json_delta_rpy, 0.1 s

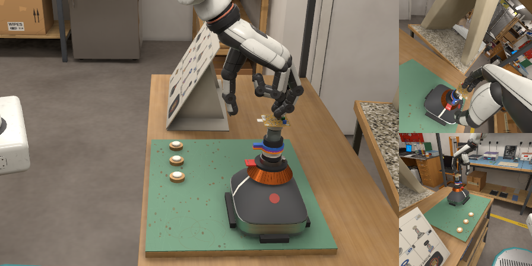R 632 -345 283, -1 0 -100, 96 -29 -1, 71, tips 21 20 177, 33 112 178, 9 113 178, -14 57 94, -30 55 85. Base. Camera 173 -1197 720, 33 82 -46, 93 -35 3

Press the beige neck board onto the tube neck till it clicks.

{"arm": {"position": {"x": -6.7, "y": 0.8, "z": 6.0}, "grip": 0.61, "thumb": {"thumb_x": 0.0, "thumb_y": -1.0, "thumb_z": 0.0}, "middle": {"middle_x": 0.0, "middle_y": 1.0, "middle_z": 0.0}}}
